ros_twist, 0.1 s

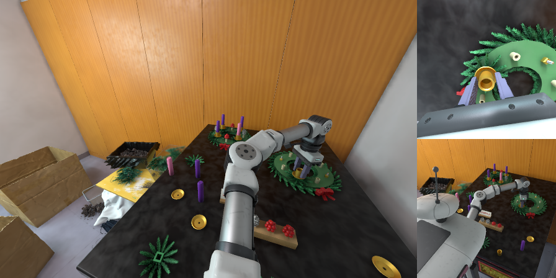R 854 -191 61, 0 0 -100, 92 39 0, 38. Base. Head 19 28. Camera 256 30 488, 83 29 -47, 33 -94 0

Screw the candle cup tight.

twist: {linear: {x: 0.000, y: 0.000, z: 0.000}, angular: {x: 0.01, y: 0.00, z: 0.03}}
gripper: {position: 0.025}
cmd_vel: {linear: {x: 0.000, y: 0.000}, angular: {z: 0.00}}
head: {pan: 0.00, tilt: 0.00}
